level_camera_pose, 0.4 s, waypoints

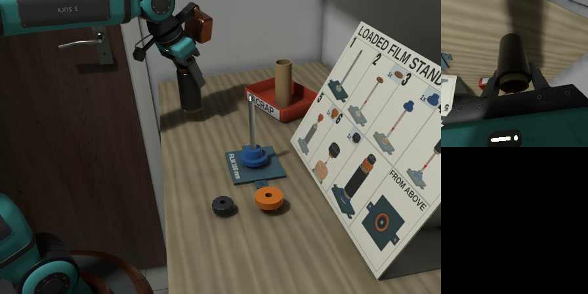R -103 415 1008, 30 93 22, -60 0 80, 56. Camera 1391, -4 53 85, 100 8 0
R474604502530593522440500580056

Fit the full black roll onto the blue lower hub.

R491577475535593514463500593046
